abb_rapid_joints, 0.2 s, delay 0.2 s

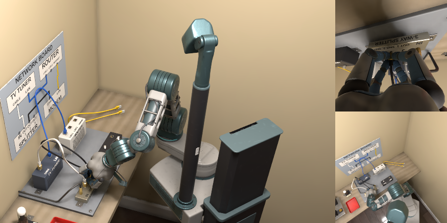R joints -21 -105 19 117 49 39 22, 208 425 63, 53 25 -81, 21 88 42, 12, tips 0 -16 157, 15 0 156, 0 15 157, -15 0 157. Torso joints 552. Base. Camera -910 912 1312, 64 -47 -61, -55 -83 7
MoveAbsJ [-20.9,-104.7,19.4,116.8,48.5,39.4,21.8], vmax, fine, tool0;
g_MoveTo 12.1;
Set_thumb [0.0,-16.4,157.1];
Set_index [15.1,0.0,156.0];
Set_middle [0.0,14.7,157.2];
Set_ring [-14.5,0.0,156.5];
Set_torso [551.8];
Set_base [0.0,0.0,0.0];

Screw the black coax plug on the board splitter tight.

MoveAbsJ [-21.9,-103.8,20.5,115.2,49.5,41.2,23.0], vmax, fine, tool0;
g_MoveTo 0.2;
Set_thumb [0.0,-0.9,149.0];
Set_index [-5.9,0.0,143.6];
Set_middle [0.0,-8.9,142.7];
Set_ring [6.3,0.0,143.4];
